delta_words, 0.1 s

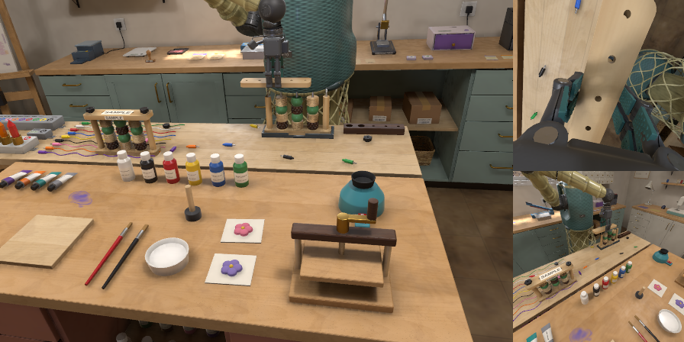R 34 418 1310, -1 100 0, 19 0 98, 56. Base. Camera 1467, -4 51 86, 100 7 0

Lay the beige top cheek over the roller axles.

R right 46 down 1 near 5 tipaway 0 close 10 B500500500
